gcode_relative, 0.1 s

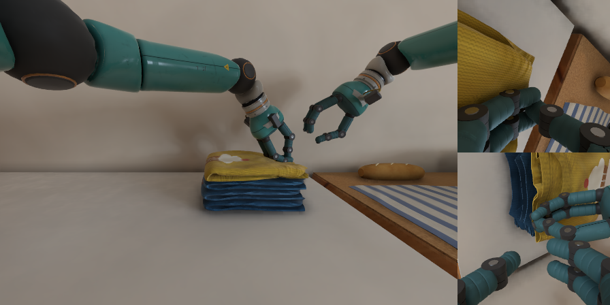R 669 -226 946, 9 67 -73, -8 74 67, 24, tips 0 -21 145, 12 20 146, -12 20 146. L 665 -152 883, 25 -56 -79, 33 -72 61, 0, tips 0 1 143, 12 -2 145, -12 -2 145. Base. Head 0 10. Camera 189 0 976, 99 0 -17, 0 -100 0

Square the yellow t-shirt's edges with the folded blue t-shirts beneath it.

T1 G91 G1 X0.0 Y0.0 Z0.0 A0.0 B0.0 C0.0 S23.3
T2 G91 G1 X-0.6 Y0.0 Z-2.1 A0.0 B0.0 C0.0 S0.4
